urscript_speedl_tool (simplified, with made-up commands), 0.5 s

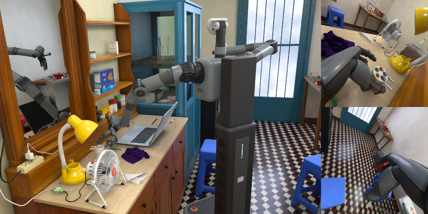R 545 333 2160, 1 100 0, 81 0 59, 52, tips 16 -1 124, 28 93 125, 6 43 74, -13 41 66. L -379 663 1516, -64 43 -64, -74 -12 66, 52, tips 17 0 124, 28 -93 125, 6 -44 75, -13 -41 67. Base. Camera 741, -1 28 96, 100 3 0

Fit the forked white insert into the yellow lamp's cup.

right: speedl(in_tool([0.000, 0.000, 0.000, 0.00, 0.00, 0.00]), a=5)
right: rq_move(116)
right: set_thumb([0.000, 0.000, 0.000])
right: set_index([0.000, 0.000, 0.000])
right: set_middle([0.000, 0.000, 0.000])
right: set_ring([0.000, 0.000, 0.000])
left: speedl(in_tool([-0.012, -0.005, 0.043, -0.01, 0.00, 0.00]), a=5)
left: rq_move(116)
left: set_thumb([0.000, 0.000, 0.000])
left: set_index([0.000, 0.000, 0.000])
left: set_middle([0.000, 0.000, 0.000])
left: set_ring([0.000, 0.000, 0.000])
set_base([0.000, 0.000, 0.000])
